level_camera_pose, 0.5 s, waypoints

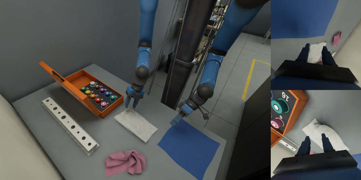R -5 615 512, -26 94 -24, 93 31 21, 40. L 236 607 395, -54 80 -28, -52 -57 -63, 44. Base. Camera 701, 3 69 73, 100 -4 0
R499654378474594476593531521040 L559652349446580472448443437044 B500500500

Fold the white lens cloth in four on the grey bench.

R501654372484597484599514493047 L560652348445579473448442437044
